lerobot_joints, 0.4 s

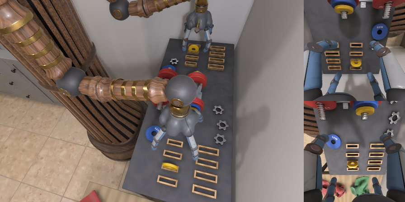R joints 6 4 0 106 0 -109 40, 559 -284 978, 1 0 -100, 70 -71 0, 195, tips 0 -110 179, 110 0 179, 0 110 179, -110 0 179. L joints -3 5 8 105 0 -109 40, 561 277 979, 0 0 -100, -71 -71 0, 139, tips 0 78 189, 80 0 179, 0 -80 179, -80 0 179. Torso joints 628. Base. Camera 583 -547 1621, -21 50 -84, 96 26 -9
{"right_j1.pos": 5.7, "right_j2.pos": 4.0, "right_j3.pos": -0.4, "right_j4.pos": 105.6, "right_j5.pos": 0.2, "right_j6.pos": -109.1, "right_j7.pos": 40.0, "right_grip.pos": 100, "right_thumb_x.pos": 0.0, "right_thumb_y.pos": -109.8, "right_thumb_z.pos": 178.8, "right_index_x.pos": 109.9, "right_index_y.pos": 0.4, "right_index_z.pos": 179.1, "right_middle_x.pos": 0.1, "right_middle_y.pos": 109.9, "right_middle_z.pos": 179.0, "right_ring_x.pos": -109.9, "right_ring_y.pos": 0.0, "right_ring_z.pos": 179.0, "left_j1.pos": -3.3, "left_j2.pos": 4.5, "left_j3.pos": 8.3, "left_j4.pos": 105.2, "left_j5.pos": -0.5, "left_j6.pos": -109.4, "left_j7.pos": 40.0, "left_grip.pos": 71, "left_thumb_x.pos": 0.0, "left_thumb_y.pos": 78.3, "left_thumb_z.pos": 189.0, "left_index_x.pos": 80.4, "left_index_y.pos": -0.1, "left_index_z.pos": 178.8, "left_middle_x.pos": 0.0, "left_middle_y.pos": -80.3, "left_middle_z.pos": 178.6, "left_ring_x.pos": -80.3, "left_ring_y.pos": -0.4, "left_ring_z.pos": 178.6, "t1.pos": 628.3, "forward.pos": 0.0, "left.pos": 0.0, "turn_left.pos": 0.0}

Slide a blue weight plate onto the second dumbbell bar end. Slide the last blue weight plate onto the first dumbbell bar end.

{"right_j1.pos": 5.7, "right_j2.pos": 4.0, "right_j3.pos": -0.4, "right_j4.pos": 105.6, "right_j5.pos": 0.2, "right_j6.pos": -109.1, "right_j7.pos": 40.0, "right_grip.pos": 100, "right_thumb_x.pos": 0.0, "right_thumb_y.pos": -110.2, "right_thumb_z.pos": 178.9, "right_index_x.pos": 109.8, "right_index_y.pos": 0.4, "right_index_z.pos": 179.2, "right_middle_x.pos": 0.0, "right_middle_y.pos": 109.8, "right_middle_z.pos": 179.1, "right_ring_x.pos": -109.8, "right_ring_y.pos": 0.0, "right_ring_z.pos": 179.1, "left_j1.pos": -3.3, "left_j2.pos": 4.5, "left_j3.pos": 8.3, "left_j4.pos": 105.1, "left_j5.pos": -0.5, "left_j6.pos": -109.5, "left_j7.pos": 39.9, "left_grip.pos": 100, "left_thumb_x.pos": 0.0, "left_thumb_y.pos": 109.4, "left_thumb_z.pos": 179.1, "left_index_x.pos": 109.8, "left_index_y.pos": -0.2, "left_index_z.pos": 179.3, "left_middle_x.pos": 0.0, "left_middle_y.pos": -109.7, "left_middle_z.pos": 179.0, "left_ring_x.pos": -109.7, "left_ring_y.pos": -0.4, "left_ring_z.pos": 179.0, "t1.pos": 628.3, "forward.pos": 0.0, "left.pos": -0.1, "turn_left.pos": 0.0}
